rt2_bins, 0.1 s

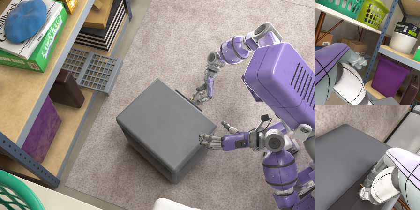R 335 -449 276, 94 -1 -34, -14 90 -42, 0, tips 19 41 124, 18 54 125, 6 52 125, -10 43 56. L 399 -170 586, 35 -80 -48, -93 -22 -30, 96, tips 15 12 123, 21 -106 124, 4 -106 125, -13 -107 122. Camera 722 249 1902, -12 -42 -90, -91 41 -7

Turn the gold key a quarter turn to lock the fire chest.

0 128 128 128 118 131 129 255 128 128 128 128 130 129 128 128 128 128 128 128 128 128 128 128 128 128 0 128 128 128 128 128 128 128 128 128 128 128 128
